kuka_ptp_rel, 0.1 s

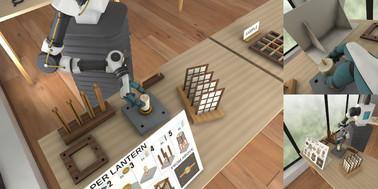R joints -36 22 123 -48 -68 156, 301 -424 121, 82 -21 -53, -25 -97 0, 35, tips 15 21 124, 24 71 126, 6 72 125, -10 43 56, -22 42 51. Torso joints 367. Base. Camera 378 -943 833, -10 61 -79, 99 12 -3

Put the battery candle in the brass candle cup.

PTP_REL {A1 0.07, A2 0.14, A3 -0.05, A4 0.73, A5 0.27, A6 0.16}
GRIP(20.8)
